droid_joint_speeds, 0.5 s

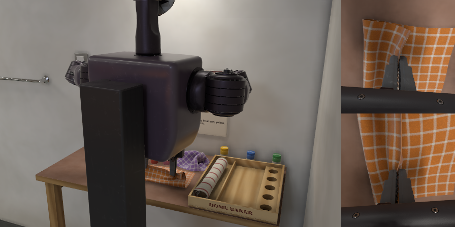R joints 85 -11 -115 78 -65 -1 81, 379 116 42, 0 1 -100, 98 18 0, 2. L joints 83 60 -113 115 -64 -16 63, 368 253 47, 0 0 -100, 98 17 0, 2. Torso joints 831. Base. Camera -709 -536 672, 82 50 -28, 52 -85 0

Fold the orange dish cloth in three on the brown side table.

[0.08, 0.05, 0.06, 0.21, -0.05, -0.02, 0.14, 0.97, 0.07, 0.11, 0.04, 0.24, -0.13, -0.01, 0.14, 0.97, 0.001, 0.000, 0.000, 0.000]
